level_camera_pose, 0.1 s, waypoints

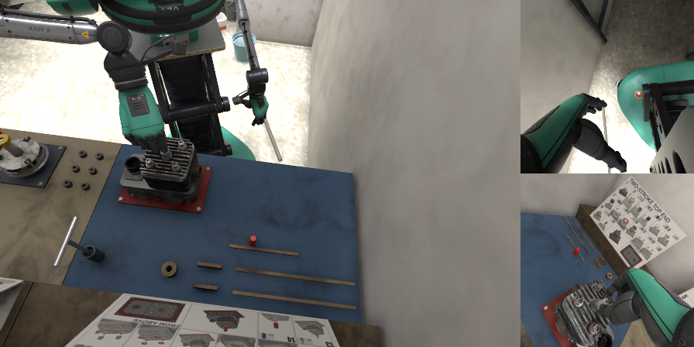R -186 529 359, 0 100 2, 33 2 -94, 1, tips 14 35 124, 16 57 126, 7 45 63, -10 42 57, -22 41 51. L -1 886 776, -44 76 48, -61 -65 46, 96, tips 15 12 123, 21 -106 124, 4 -106 125, -13 -107 122, -28 -104 102. Base. Camera 1522, 5 87 48, 100 -6 0
R454632340500600502533502406001t500500500i500500500m500500500r500500500l500500500 L500722444456576548439435546096t500500500i500500500m500500500r500500500l500500500 B500500500

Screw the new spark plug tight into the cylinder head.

R454632340499600502506502400000t504510497i502490496l500501499 L500722444456576548439436547096
